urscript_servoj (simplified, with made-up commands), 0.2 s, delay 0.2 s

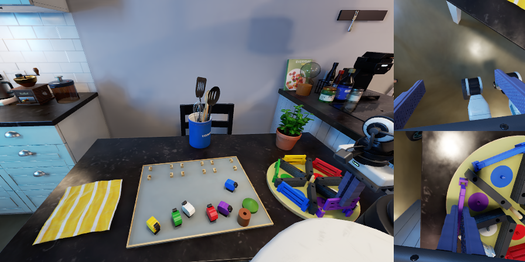R joints 92 143 -91 119 -96 92 -74, 68 -599 92, -6 -6 -100, 77 -64 0, 6. L joints 104 48 -87 114 104 -99 67, 396 194 201, 0 0 -100, 0 -100 0, 128. Torso joints 302. Base. Head -42 31. Camera 137 -60 524, 64 -57 -51, -67 -74 0
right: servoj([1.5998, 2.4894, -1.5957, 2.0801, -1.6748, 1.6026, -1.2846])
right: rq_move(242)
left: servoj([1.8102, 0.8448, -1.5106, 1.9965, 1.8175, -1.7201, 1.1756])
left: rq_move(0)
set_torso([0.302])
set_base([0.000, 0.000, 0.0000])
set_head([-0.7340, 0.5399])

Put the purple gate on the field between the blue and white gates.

right: servoj([1.6023, 2.4861, -1.6197, 2.0819, -1.6874, 1.5838, -1.2770])
right: rq_move(254)
left: servoj([1.8100, 0.8460, -1.5114, 1.9974, 1.8170, -1.7192, 1.1754])
set_base([0.000, 0.000, -0.0001])
